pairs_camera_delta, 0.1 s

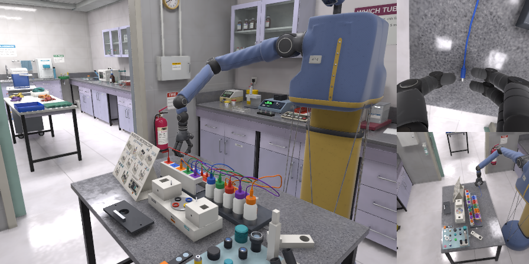R -99 157 1834, 1 96 27, -65 21 -73, 28, tips 0 -26 158, 15 25 160, -15 25 160. Base. Camera 690, -1 -96 -27

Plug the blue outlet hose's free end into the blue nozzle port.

position x=+2 y=+4 z=-1 rotation rx=+0.0 ry=+0.5 rz=+0.1 grip=-2 thumb thumb_x=+0 thumb_y=+3 thumb_z=+0 index index_x=+0 index_y=-1 index_z=+0 middle middle_x=+0 middle_y=-1 middle_z=+0 | base forward=+0 left=+0 turn_left=+0.0
